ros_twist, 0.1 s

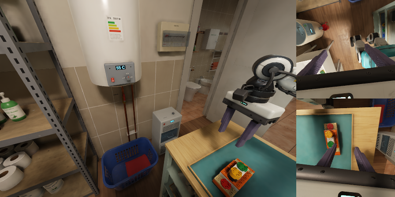R 300 -422 189, 0 0 -100, 100 -9 0, 60. L 232 293 324, 0 0 -100, 0 -100 0, 128. Base. Head -20 29. Camera 156 -31 500, 83 -29 -48, -34 -94 0

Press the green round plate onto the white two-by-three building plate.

right_twist: {linear: {x: 0.157, y: 0.038, z: -0.002}, angular: {x: 0.02, y: 0.01, z: -0.32}}
right_gripper: {position: 0.060}
left_twist: {linear: {x: 0.000, y: 0.000, z: 0.000}, angular: {x: 0.00, y: 0.00, z: 0.00}}
left_gripper: {position: 0.128}
cmd_vel: {linear: {x: 0.000, y: 0.000}, angular: {z: 0.00}}
head: {pan: 0.00, tilt: 0.00}
